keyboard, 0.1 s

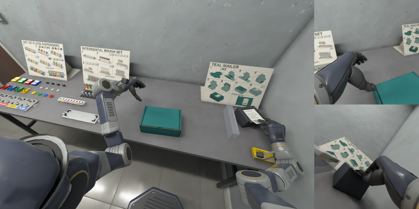R 592 576 383, 13 45 88, -6 -88 46, 0, tips 15 42 124, 17 53 126, 6 44 70, -10 40 62, -21 39 56. L -93 478 525, 59 81 6, -13 18 -98, 86, tips 15 4 124, 21 -97 126, 4 -97 125, -13 -97 122, -28 -98 106. Base. Camera 661, 0 74 67, 100 0 0

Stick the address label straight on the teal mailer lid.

R> a1 r8 w3 middle 0 0 -1 ring 0 0 -1
